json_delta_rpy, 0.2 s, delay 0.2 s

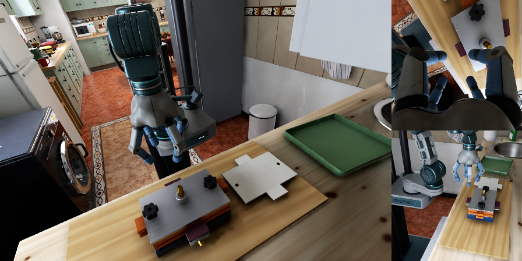R 422 -122 182, -1 0 -100, 30 -95 0, 68, tips 0 -41 158, 46 0 158, 0 46 158, -46 0 158. Base. Camera 798 -184 484, -76 31 -58, 45 89 -11

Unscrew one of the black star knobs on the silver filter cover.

{"arm": {"position": {"x": 17.5, "y": 14.2, "z": -6.2}, "rotation": {"roll": 0.0, "pitch": 0.3, "yaw": -24.3}, "grip": 0.29, "thumb": {"thumb_x": 0.0, "thumb_y": 3.9, "thumb_z": 0.0}, "index": {"index_x": -0.6, "index_y": 0.0, "index_z": 0.0}, "middle": {"middle_x": 0.0, "middle_y": -0.6, "middle_z": 0.0}, "ring": {"ring_x": 0.7, "ring_y": 0.0, "ring_z": 0.0}}}
